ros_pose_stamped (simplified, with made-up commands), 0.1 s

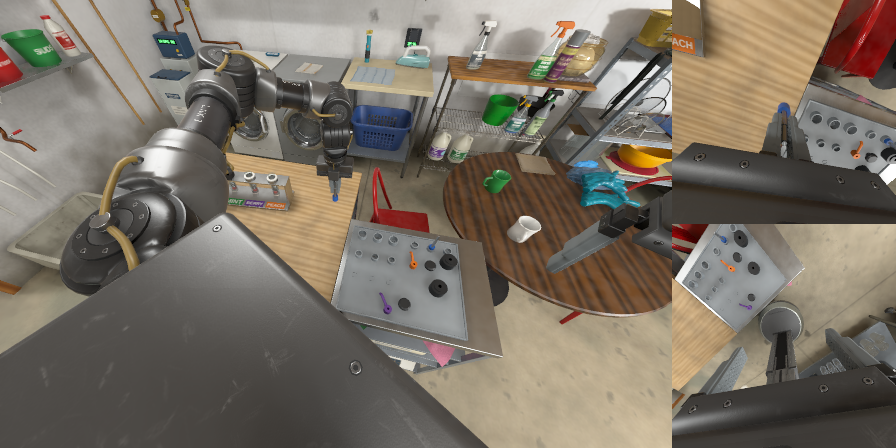R 367 -123 1359, 0 0 -100, 0 -100 0, 110. L 525 426 1045, 0 0 -100, 57 -82 0, 9. Base. Head 42 53. Camera 106 50 1591, 45 40 -80, 66 -75 0
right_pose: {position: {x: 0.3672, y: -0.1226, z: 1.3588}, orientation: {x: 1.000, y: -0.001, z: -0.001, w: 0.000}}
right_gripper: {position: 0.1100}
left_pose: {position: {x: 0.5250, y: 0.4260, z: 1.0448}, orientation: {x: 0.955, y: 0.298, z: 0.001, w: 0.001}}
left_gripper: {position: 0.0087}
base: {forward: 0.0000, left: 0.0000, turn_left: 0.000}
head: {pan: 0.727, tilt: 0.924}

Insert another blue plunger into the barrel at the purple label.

right_pose: {position: {x: 0.3672, y: -0.1234, z: 1.3587}, orientation: {x: 1.000, y: -0.001, z: 0.000, w: 0.000}}
left_pose: {position: {x: 0.5019, y: 0.4884, z: 1.0586}, orientation: {x: 0.954, y: 0.298, z: -0.001, w: 0.000}}
left_gripper: {position: 0.0059}
